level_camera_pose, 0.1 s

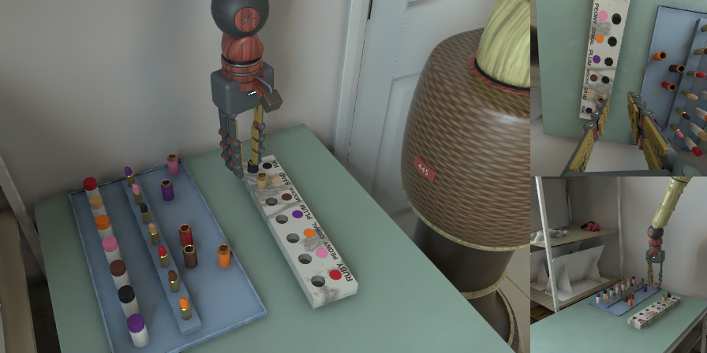R -37 568 682, 0 100 1, -80 0 -59, 34. Base. Camera 1480, 0 67 74, 100 0 0
R491642421500600501420500441034 B500500500

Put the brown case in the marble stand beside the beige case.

R482640409500600501429501429034
